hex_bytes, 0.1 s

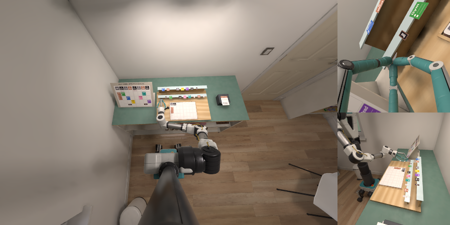R -82 1109 594, -3 41 91, 1 91 -41, 1, tips 0 -10 200, 5 3 199, -6 3 198. Base. Camera 1194, 0 93 38, 100 0 0

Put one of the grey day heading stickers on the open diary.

8BF8227F973B800801FFF800800800800800800800800800800800800
